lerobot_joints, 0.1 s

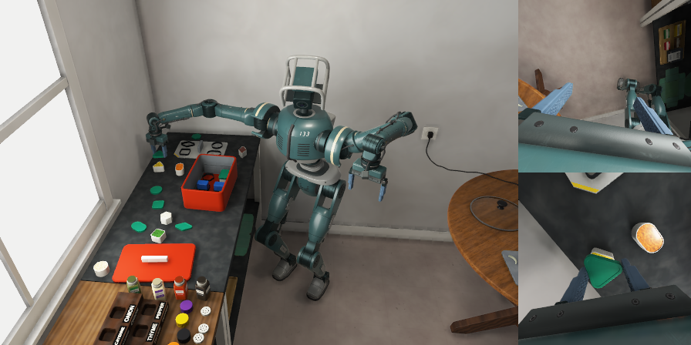R joints 91 82 -94 51 -88 88 -43, 355 -707 105, 0 1 -100, -20 98 1, 59. L joints 6 128 4 91 129 -98 4, 345 468 368, 0 0 -100, 0 -100 0, 110. Torso joints 350. Base. Camera 1560 915 1351, -64 -50 -58, -60 80 -2
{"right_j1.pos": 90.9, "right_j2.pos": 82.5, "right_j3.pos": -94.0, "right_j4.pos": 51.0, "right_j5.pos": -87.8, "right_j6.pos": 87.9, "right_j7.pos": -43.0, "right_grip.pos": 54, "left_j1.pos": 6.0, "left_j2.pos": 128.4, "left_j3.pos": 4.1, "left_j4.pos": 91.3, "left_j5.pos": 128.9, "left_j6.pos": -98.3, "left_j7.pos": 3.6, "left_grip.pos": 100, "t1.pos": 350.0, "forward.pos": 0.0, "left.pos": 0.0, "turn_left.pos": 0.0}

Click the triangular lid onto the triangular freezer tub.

{"right_j1.pos": 94.3, "right_j2.pos": 81.5, "right_j3.pos": -101.1, "right_j4.pos": 48.5, "right_j5.pos": -84.8, "right_j6.pos": 85.7, "right_j7.pos": -43.0, "right_grip.pos": 45, "left_j1.pos": 6.0, "left_j2.pos": 128.4, "left_j3.pos": 4.1, "left_j4.pos": 91.3, "left_j5.pos": 128.9, "left_j6.pos": -98.3, "left_j7.pos": 3.6, "left_grip.pos": 100, "t1.pos": 350.0, "forward.pos": 0.0, "left.pos": 0.0, "turn_left.pos": 0.0}
